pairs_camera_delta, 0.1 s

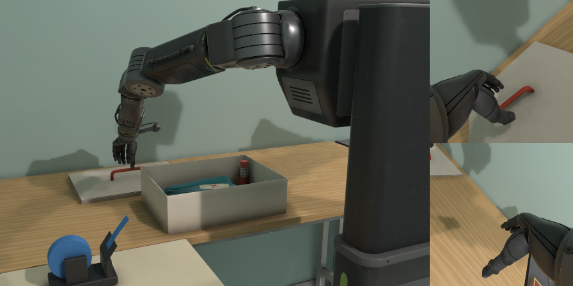R 353 -119 1471, -1 97 25, -54 -21 81, 81, tips 12 -11 103, 17 85 105, 3 89 105, -11 91 102, -23 88 86. L -273 65 1461, 0 97 25, 43 23 -87, 53, tips 13 -8 104, 18 -73 105, 4 -73 105, -11 -72 102, -23 -73 92. Base. Camera 492, 0 -97 -25

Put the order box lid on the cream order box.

R: thumb thumb_x=+1 thumb_y=+0 thumb_z=+0 index index_x=+0 index_y=+4 index_z=-2 middle middle_x=+0 middle_y=+0 middle_z=+0 ring ring_x=+0 ring_y=+0 ring_z=+0 little little_x=+0 little_y=+0 little_z=+0 | L: position x=+0 y=+9 z=+2 rotation rx=+0.0 ry=-0.1 rz=+0.0 grip=-7 thumb thumb_x=+0 thumb_y=-3 thumb_z=+0 index index_x=+0 index_y=+5 index_z=+0 middle middle_x=+0 middle_y=+5 middle_z=+0 ring ring_x=+0 ring_y=+4 ring_z=+0 little little_x=+0 little_y=+4 little_z=+0 | base forward=+0 left=+0 turn_left=+0.0
